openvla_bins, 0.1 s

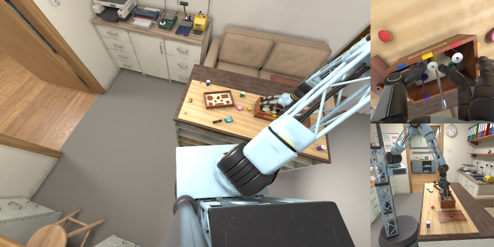R 639 -89 985, -5 39 92, -74 -63 22, 27, tips 0 -26 176, 30 111 167, 0 24 178, -30 111 168. Camera 952, 0 -43 -90

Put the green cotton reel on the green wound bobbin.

128 128 128 128 128 128 53 128 128 128 128 131 125 128 128 128 128 131 126
